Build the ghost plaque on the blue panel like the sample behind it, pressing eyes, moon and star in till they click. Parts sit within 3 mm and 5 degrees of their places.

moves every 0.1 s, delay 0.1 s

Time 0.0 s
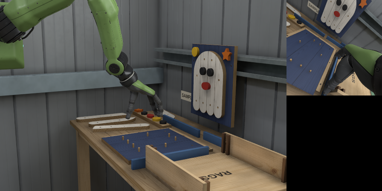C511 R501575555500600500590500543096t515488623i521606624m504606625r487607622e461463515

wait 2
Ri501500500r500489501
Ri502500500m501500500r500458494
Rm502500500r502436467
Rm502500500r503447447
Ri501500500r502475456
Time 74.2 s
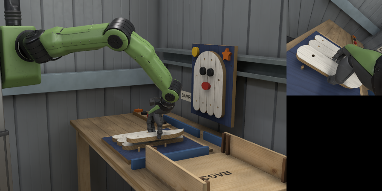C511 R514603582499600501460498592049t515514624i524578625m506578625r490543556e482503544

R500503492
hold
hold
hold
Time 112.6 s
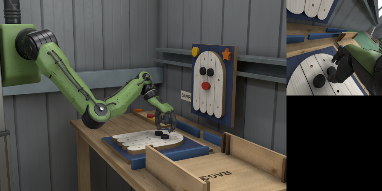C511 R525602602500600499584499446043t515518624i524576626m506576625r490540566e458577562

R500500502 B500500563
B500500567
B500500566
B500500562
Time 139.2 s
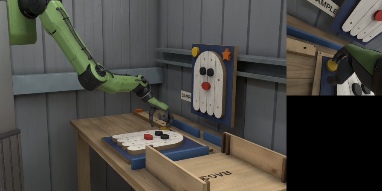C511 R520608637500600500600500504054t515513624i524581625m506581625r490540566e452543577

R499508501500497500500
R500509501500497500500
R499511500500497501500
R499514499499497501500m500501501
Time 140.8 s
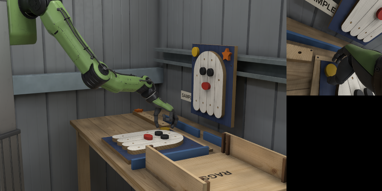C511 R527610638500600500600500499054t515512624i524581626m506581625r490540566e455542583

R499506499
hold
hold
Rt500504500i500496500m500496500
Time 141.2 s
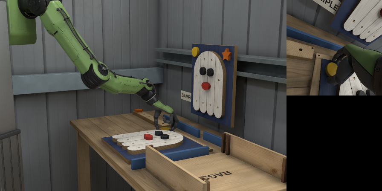C511 R527612638500600500600500503054t515512624i524581626m506581625r490540566e455543584

Rt500505500i500495500m500495500
Rt500505500i500495500m500495500
Rt500504500i500494500m500495500
Rt500504500i500494500m500495500
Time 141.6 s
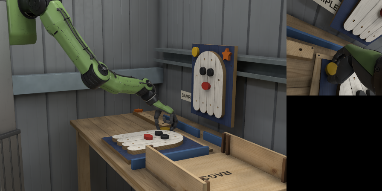C511 R527612638500600500600500503045t515516624i524577626m506576625r490540566e455543584

Rt500504500i500494500m500495500
Rt500501500i500498500m500499500
Rt501509499i499495499m500497499r500500499
Rt501517497i499492498m500493498r500500497
Rt502522495i498489497m500490497
Rr500500497
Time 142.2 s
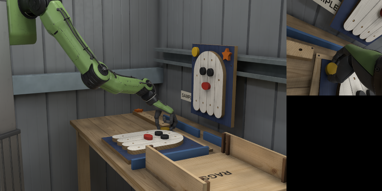C511 R527612638500600500600500503039t515519624i524572626m506573625r490540565e455543584

Rt502522494i498487497m500489496r500500497
Rt502522495
R500498500r500500497
R500497500500501500500m500489497r500501497
hold
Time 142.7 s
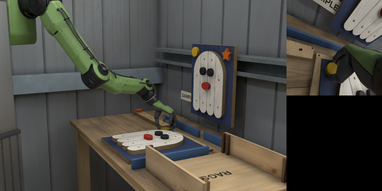C511 R527612638500600500600500503038t515519624i524572625m506572625r490540560e455543584

hold
R500499500t501512498i499494499m500495498
R500500500500499500500t500501500i500501500m500500499r500499501
Rt500499500i500502500m500502500
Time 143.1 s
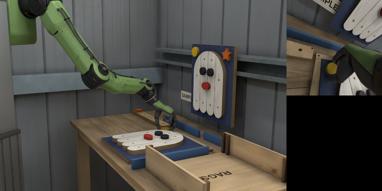C511 R528612638500600500600500502038t515519624i524572626m506572625r490541558e455543584

R500499500500500500500t500498500i500503500m500503500
R500494500500501500500t500497500i500503500m500504500
R500488500500502499500t500494500i500507500m500506500r500500502
R499483500500503499500t500495500m500505500r500500504
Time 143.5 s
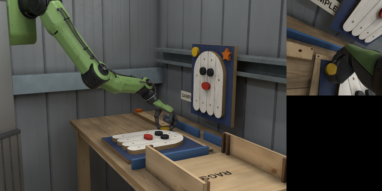C511 R528610638500600500600500502045t515516624i524575626m506576625r490540559e455542583

R499481500499504499500t500497500r500500505
R500483500499504499500r500500505
R500487500t500501500m500501500
R499494500r500500502
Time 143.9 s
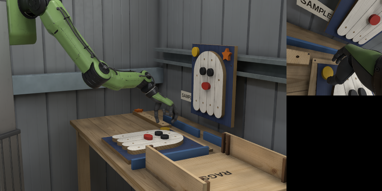C511 R528602638502600499600498496054t515512624i524581626m506580625r490540564e456541581

R499498500500501500500
hold
R500500501500500500500
B500500501
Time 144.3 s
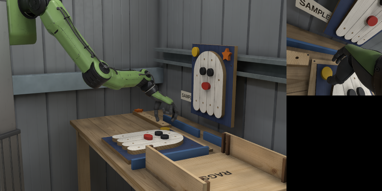C511 R527601638502600499600498495053t515513624i524581626m506581625r490540566e456541581

B500500508
B500500521
B500500537
R499500502 B500500551
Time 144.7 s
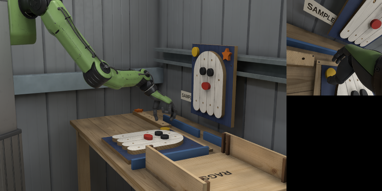C511 R526602644502600499600498500053t515513624i524581626m506581625r490540566e457541583

B500500560
B500500566
R500499500 B500500570
B500500570
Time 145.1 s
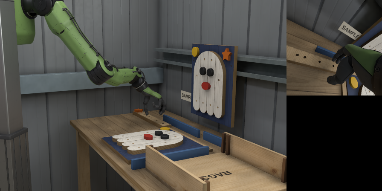C511 R513602675502600499598498519053t515513624i524581626m506581625r490540566e457541601

B500500566
B500500559
B500500549
B500500536
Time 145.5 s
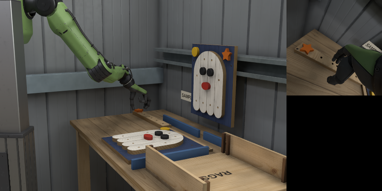C511 R495601703502600500593498537053t515513624i524581626m506581625r490540566e454541620

R500500499 B500500521
hold
R501500498
hold
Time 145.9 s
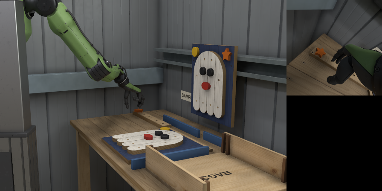C511 R489601710502600500591498542053t515513624i524581626m506581625r490540566e452541627

R500500500
hold
hold
hold
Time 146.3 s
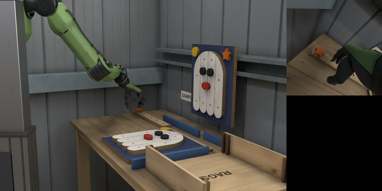C511 R489601709502600500591498542053t515513624i524581626m506581625r490540566e452541626

R505501508499499500500t500502500i500498500m500499500
R512503517498497500500t501504500
R517504527498496500500t501510499i499495499m500495499r500500498
R519504532498495500500t500503500i500498500m500499500r500500501
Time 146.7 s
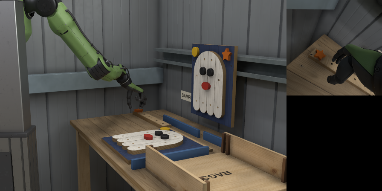C511 R493602714502600498589499545049t515515624i524579626m506580625r490540566e452540631

R514503534499494501500t500510498i499494499m500494499r500500499
R506502533501494501500t500496500i500501500m500500501r500500501
R499501526502494501500
R495501517503496501500
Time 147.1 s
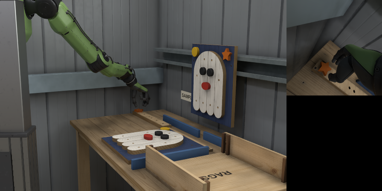C511 R497604729500600498585501553040t515521624i523575625m506576625r490540565e448535650

R496500508
hold
hold
hold
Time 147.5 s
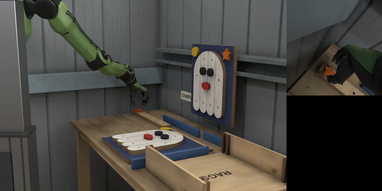C511 R496604733500600500584500555047t515516624i523577625m506577626r490540566e447533654

R500507500500498500500
R500513500500496500500
R499513500500496500500
R500511500501497500500
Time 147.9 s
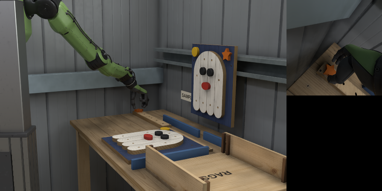C511 R496608732500600500582500558047t515516624i523577625m506577626r490540566e446532656

R500509499501498500500
R500506499500498500500
R499503500
hold
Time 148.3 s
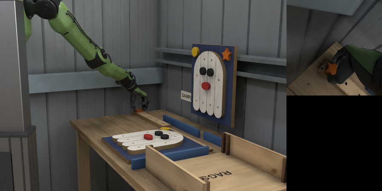C511 R496611732500600500580500560047t515516624i523577625m506577626r490540566e445531658

hold
Rt500504501i500497501m500495500
Rt500505501i500496501
Rt500505500i500495500m500494500
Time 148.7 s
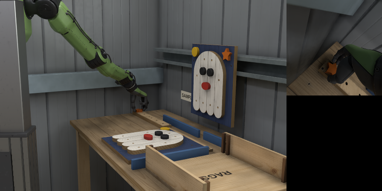C511 R496612732500600500580500560044t515517624i523576626m506575626r490540566e445531658

Rt500505500i500494500m500494500
Rt500505500i500494500m500494500
Ri500495500m500494500
Rt499500500i500499500m500494500
